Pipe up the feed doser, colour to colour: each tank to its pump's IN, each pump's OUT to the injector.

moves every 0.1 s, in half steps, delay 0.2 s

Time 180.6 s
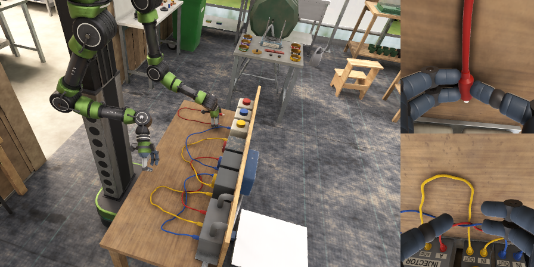C542 R457733449529593480522514597029t500476629i512523631m488523631e361668487 L543763568525597494523500597008t500511626i512485629m488487630e450680584

L496410468499502494500t500485491
L492390447496504488500t500488494i500514492m500514491
L482388424493506483500t500489495
L473400403490508481500t500486492i500515491m500515490
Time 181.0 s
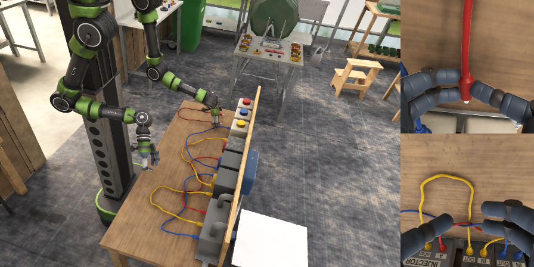C542 R458733449529594480522514597029t500476629i512523631m488523631e361668487 L543754565527596494523500597008t500511626i512485629m488487630e446681585

L461426385487510484500t500484490i500517490m500517489
L456450371484510488500t500483489i500517489m500518488
L451474365485512497500i500518489
L450490364488512502500t500483489
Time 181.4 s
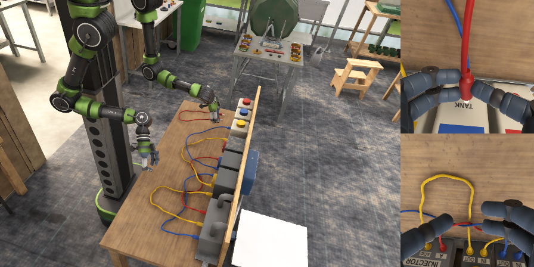C542 R457733449529593480522514597029t500476629i512523631m488523631e361668487 L539738548536592487528503596008t500512627i512485629m488487630e442681586

L453504360493512508500
L457516360501510511500
L475536364509508513500
L496554373516506514500
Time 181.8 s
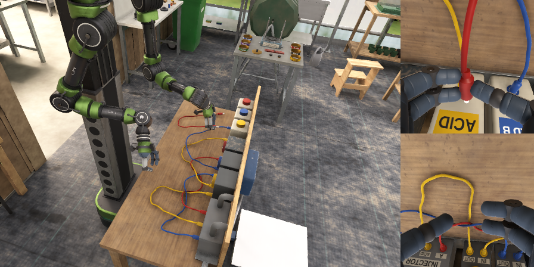C542 R457733449529593480522514597029t500476629i512523631m488523631e361668487 L531737525534592480534508594008t500511627i512486629m488487630e447680580

L521566391518504513500
L538568414516504509500
L543556441
L539540463
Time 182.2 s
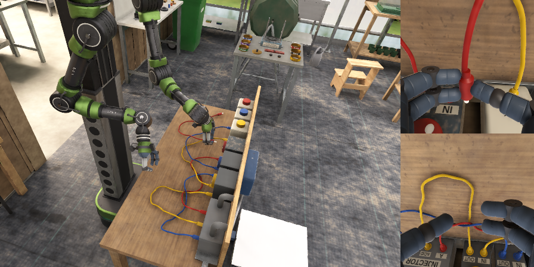C542 R457733449529593480522514597029t500476629i512523631m488523631e361668487 L531746504527595487536502593008t500511627i512486629m488487630e460674560

L525522482501502502500
hold
L503502501500500500500t500485492i500517489m500517488
Lt500488495i500514491m500515490
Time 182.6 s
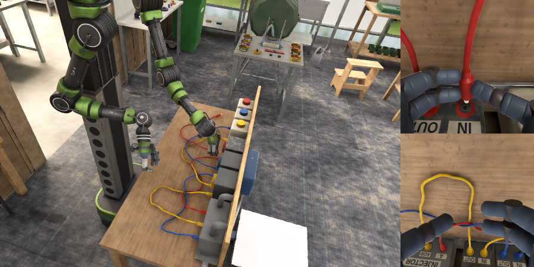C542 R458734449529594480522514597029t500476629i512523631m488523631e361667487 L537753497525596490537500593008t500511627i512486629m488487630e467669551

L499498503t500490496i500513492m500514491
Lt500489495
Lt500487494m500513491
L503498501
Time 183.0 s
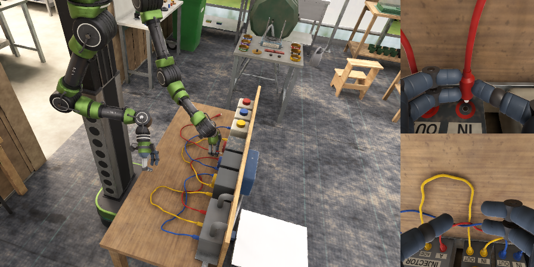C542 R457733449529593480522514597029t500476629i512523631m488523631e361668487 L537753497525596490537500593009t500513629i512486629m488487630e468669551

L504496498501498502500
L507496496
L509496495
L508498498501498502500
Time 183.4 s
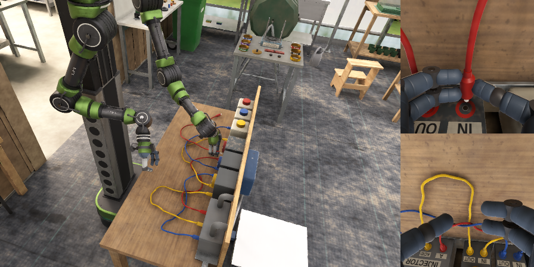C542 R458733449529594480522514597029t500476629i512523631m488523631e361668487 L538753497525596490537500593009t500513629i512486629m488487630e469668550

L508496498
L510496497
L511498499
L511498499
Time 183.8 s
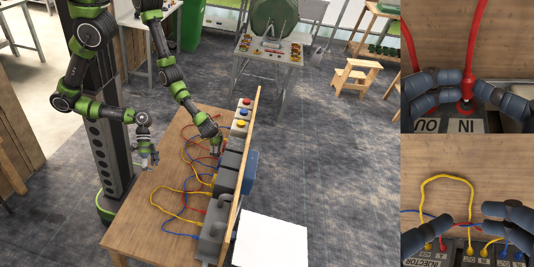C542 R458734449529594480522514597029t500476629i512523631m488523631e361668487 L540753496524597491536500593009t500513629i512486629m488487630e471666548

L511498499
L512498496
L512498498
L512498498t500484490i500513492m500515490
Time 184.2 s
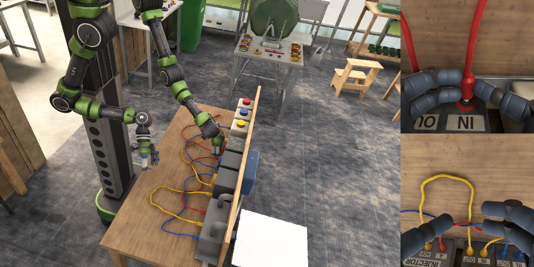C542 R457733449529593480522514597029t500476629i512523631m488523631e361668487 L542752496524597491536500593009t500513629i512486629m488487630e473664546

L516496496t500482488i500515491m500516489
L518496495t500481486i500516489m500518487
L520494494t500481487
L518494495
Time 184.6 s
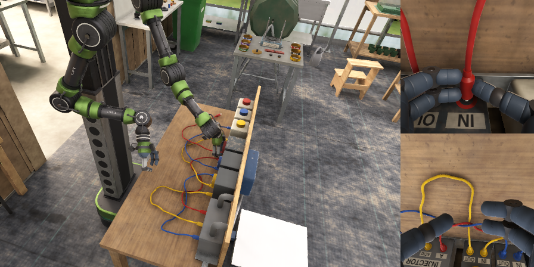C542 R457733449529593480522514597029t500476629i512523631m488523631e361668487 L543752495524597491536499593009t500512629i512486629m488487630e474663545

L522494495t500482488i500517490
L524494494
L528494492t500480484i500516492m500517490
L531492490
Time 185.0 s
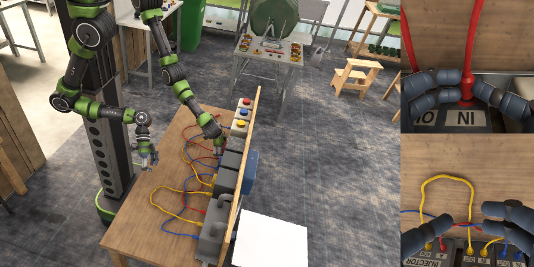C542 R457733449529593480522514597029t500476629i512523631m488523631e361668487 L543752495523597492536499593009t500512628i512486629m488487630e475662544

L533492489
L531492490
Lt500483489
L527492490497498499500
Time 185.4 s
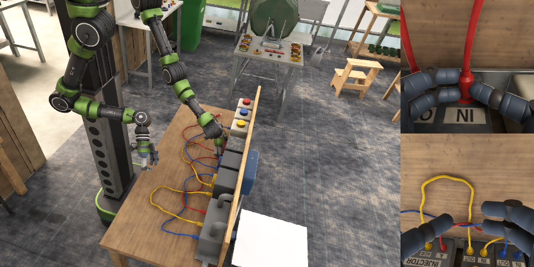C542 R457733449529593480522514597029t500476629i512523631m488523631e361668487 L545752495523597492536499593007t500510625i512485630m488486631e477660543

hold
hold
hold
L510494497
L496498500t500487492i500514493m500514492
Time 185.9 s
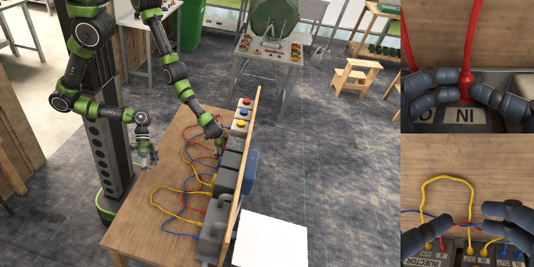C542 R457733449529593480522514597029t500476629i512523631m488523631e361668487 L545752495523597492536499593007t500510625i512485630m488486631e477660543

L494498501t500495498i500505498m500505498
Lt500501500i500499500m500499500
Lt500502500i500499500m500498500
L497496499t500503499i500498499m500497499
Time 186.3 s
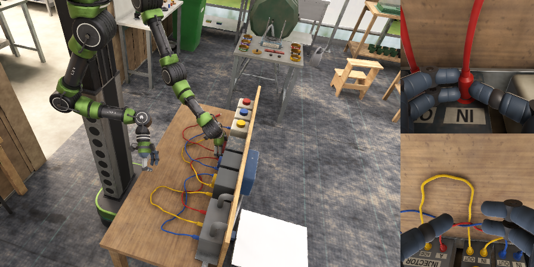C542 R458733449529594480522514597029t500476629i512523631m488523631e361668487 L544752495524597491536500593009t500510626i512484631m488486631e475663545

Lt500503499i500497499m500496499
L496494502t500503500m500496500
L489484506i500497500
L477470512t500501500m500499500
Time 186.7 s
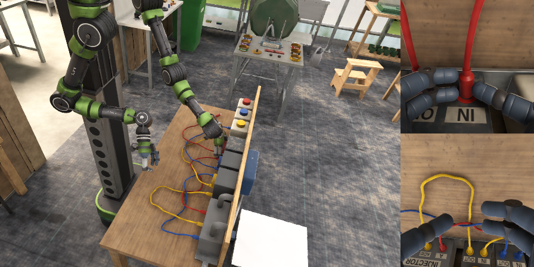C542 R458733449529593480522514597029t500476629i512523631m488523631e361668487 L544752495524597491536500593015t500514625i512482630m488483630e475663545

L460448526497494499500t500502502i500501500m500499500
L445430545492488498500t500507503i500498500m500496500
L438420571484480495500t500507503
L443420596477472492500t500506502
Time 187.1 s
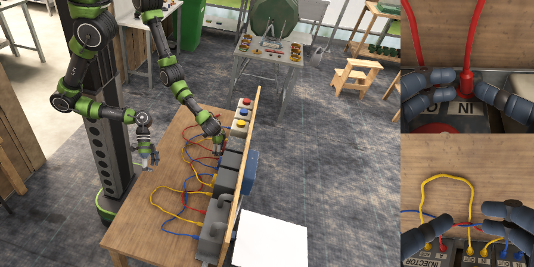C542 R458734449529594480522514597029t500476629i512523631m488523631e361668487 L540746497524597491534501594019t500516627i512480631m488481631e467670553

L459432624473464492500
L478446646470458491500i500499500
L496462658475452495500
L505474663480450497500
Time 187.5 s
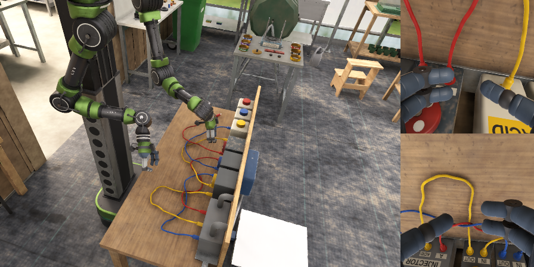C542 R457733449529593480522514597029t500476629i512523631m488523631e361668488 L531733516531593481516514598029t500523629i512477631m488477631e453679573

L510484660487446500500
L512492659492444502500
L514500658496444505500
L512510659497444506500
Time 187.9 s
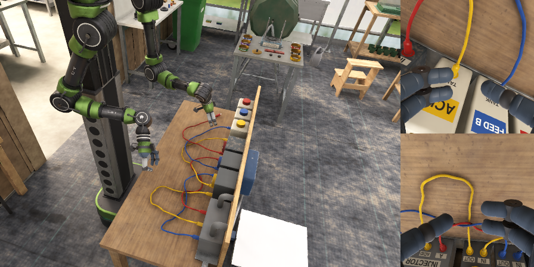C542 R458733449529593480522514597029t500476629i512523631m488523631e361668488 L533730540537591481490524597030t500523629i512477631m488477631e444681585

L514520658497448506500
L514530658497450506500
L515544651494456506500
L515558639490462503500
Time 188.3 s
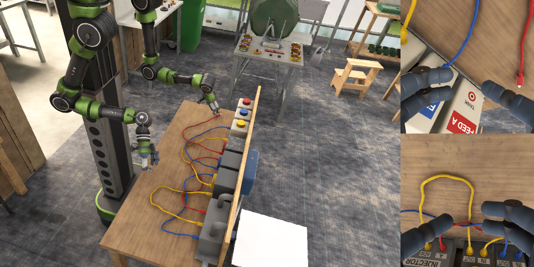C542 R458733449529593480522514597029t500476629i512523631m488523631e361668487 L535732566538592490460526588030t500523629i512477631m488477631e441681587

L512562612492472502500
L509556581496482500500
L505538547
hold
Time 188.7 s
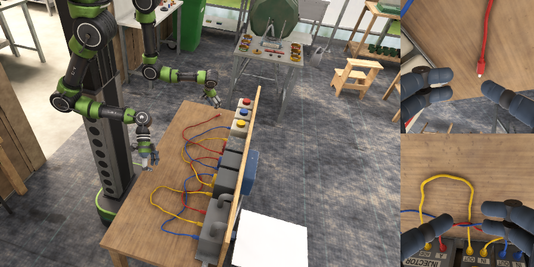C542 R458733449529593480522514597029t500476629i512523631m488523631e361668487 L538741588537593493442529576030t500523629i512477631m488477631e442681588

hold
hold
hold
L509516500500498500500
